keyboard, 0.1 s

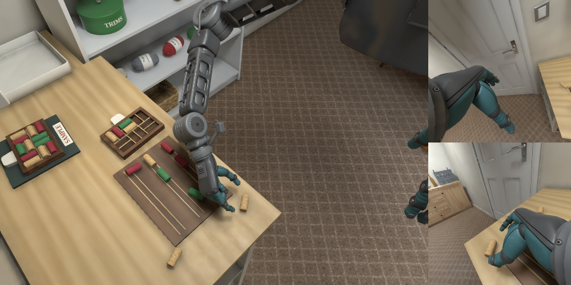R 50 766 362, 68 72 -16, -23 0 -97, 45, tips 15 6 124, 15 88 125, 7 44 74, -10 40 66. L 275 363 201, -12 99 1, 35 3 94, 96, tips 15 12 123, 21 -106 124, 4 -106 125, -13 -107 122. Base. Camera 817, 0 82 58, 100 1 0

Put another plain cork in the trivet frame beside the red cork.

R> d1 f2 x1
